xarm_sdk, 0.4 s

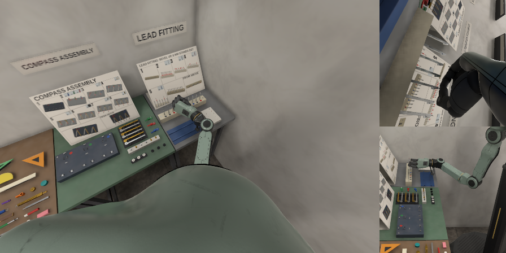R 687 227 917, 93 35 -10, -31 90 29, 0, tips 22 49 129, 26 62 130, 8 53 81, -13 50 71. Base. Head 14 56. Camera 99 18 1531, 54 14 -83, 25 -97 0
arm.set_servo_cartesian([686.6, 226.8, 917.5, 109.7, 72.0, 129.7])
arm.set_gripper_position(0)
arm.move_thumb(21.9, 48.7, 128.7)
arm.move_index(25.7, 61.9, 130.3)
arm.move_middle(8.2, 53.2, 80.8)
arm.move_ring(-13.5, 50.0, 71.4)
base.move(0.0, 0.0, 0.0)
head.move(14.3, 56.2)

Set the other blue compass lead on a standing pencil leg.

arm.set_servo_cartesian([685.2, 228.5, 918.4, 109.6, 72.0, 129.6])
arm.set_gripper_position(4)
arm.move_thumb(22.9, 50.7, 127.6)
arm.move_index(26.2, 59.3, 129.0)
arm.move_middle(8.2, 53.1, 81.2)
arm.move_ring(-13.4, 50.0, 71.3)
base.move(0.3, 0.0, 0.0)
